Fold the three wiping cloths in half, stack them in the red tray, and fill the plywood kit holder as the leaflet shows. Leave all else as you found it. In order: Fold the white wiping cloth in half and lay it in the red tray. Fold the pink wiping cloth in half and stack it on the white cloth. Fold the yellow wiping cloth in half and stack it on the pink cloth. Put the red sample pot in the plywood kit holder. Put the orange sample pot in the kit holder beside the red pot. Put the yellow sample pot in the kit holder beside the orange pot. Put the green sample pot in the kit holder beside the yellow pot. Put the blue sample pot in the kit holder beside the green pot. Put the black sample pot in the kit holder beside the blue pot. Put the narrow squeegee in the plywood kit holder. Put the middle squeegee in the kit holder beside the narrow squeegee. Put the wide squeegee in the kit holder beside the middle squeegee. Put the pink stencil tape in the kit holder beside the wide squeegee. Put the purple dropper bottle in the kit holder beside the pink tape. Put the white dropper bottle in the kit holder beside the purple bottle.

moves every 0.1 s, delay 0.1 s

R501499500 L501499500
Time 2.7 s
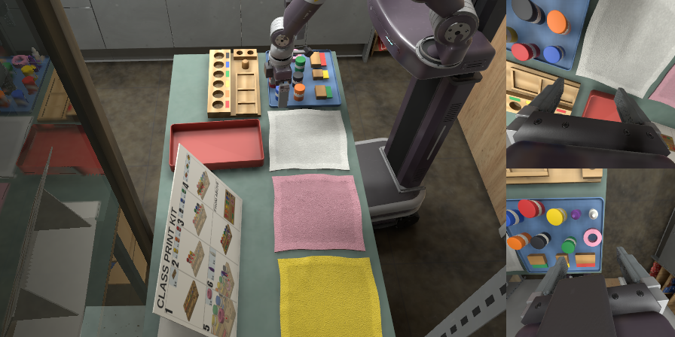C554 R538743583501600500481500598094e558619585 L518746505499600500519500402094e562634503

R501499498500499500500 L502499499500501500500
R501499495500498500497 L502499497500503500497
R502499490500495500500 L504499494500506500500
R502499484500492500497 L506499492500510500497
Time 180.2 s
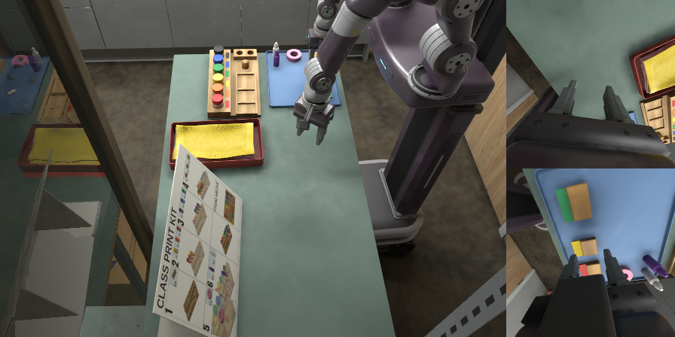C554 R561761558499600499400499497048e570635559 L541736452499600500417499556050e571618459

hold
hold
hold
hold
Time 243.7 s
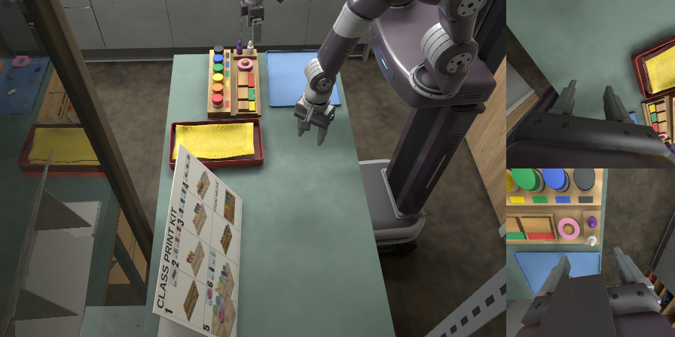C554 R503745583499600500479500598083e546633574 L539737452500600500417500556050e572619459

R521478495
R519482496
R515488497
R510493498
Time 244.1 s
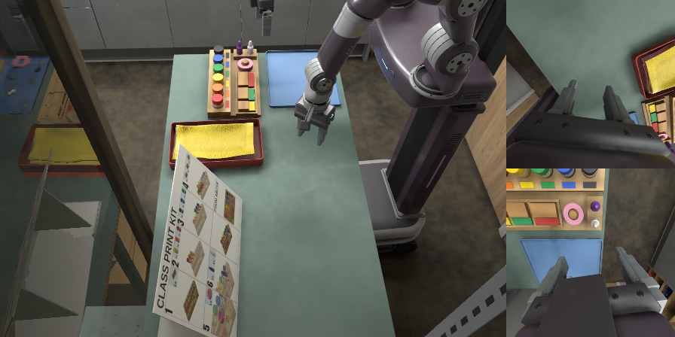C554 R510737581500600500479500598092e552625573 L539737452500600500417500556050e572619459

R505497499
hold
R501499500
hold
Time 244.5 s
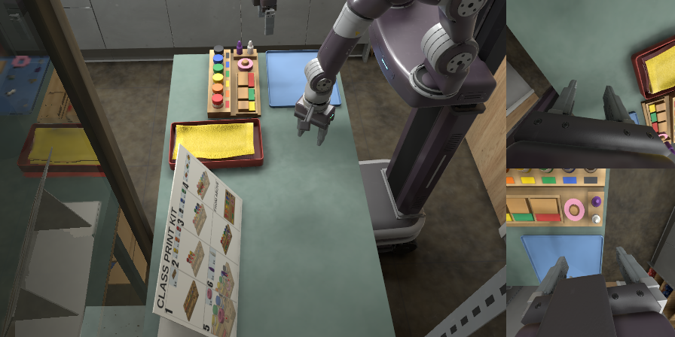C554 R511737581500600500479500598092e553624573 L539737452500600500417500556050e572619459

hold
hold
hold
hold
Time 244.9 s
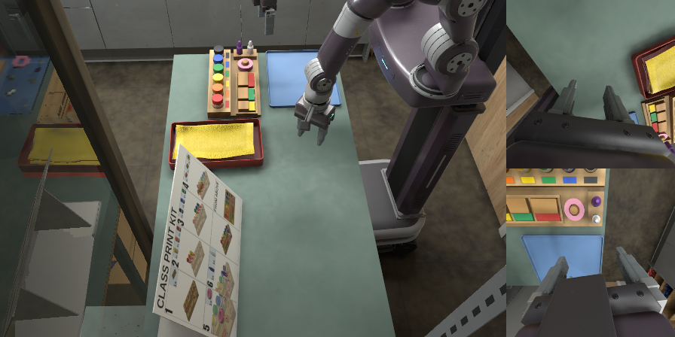C554 R511737581501600500479500598092e553624573 L539737452500600500417500556050e572619459

hold
hold
hold
hold
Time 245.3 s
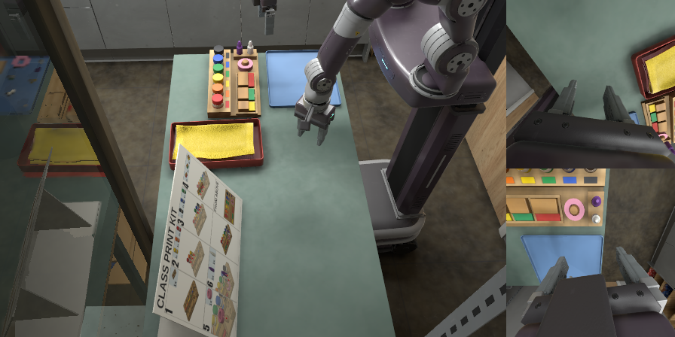C554 R511737581501600500479500598092e553624573 L539737452500600500417500556050e572619459

done
